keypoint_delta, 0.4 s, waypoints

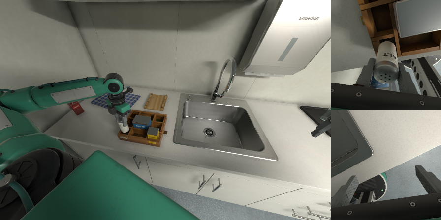R 611 340 214, 0 100 0, 87 0 -49, 110. L -226 429 377, -9 99 -12, 83 0 -56, 41. Base. Camera 558, 0 68 74, 100 0 0

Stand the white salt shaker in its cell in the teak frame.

R501500501499501499499501499 L500517500467499523533499479 B500500500
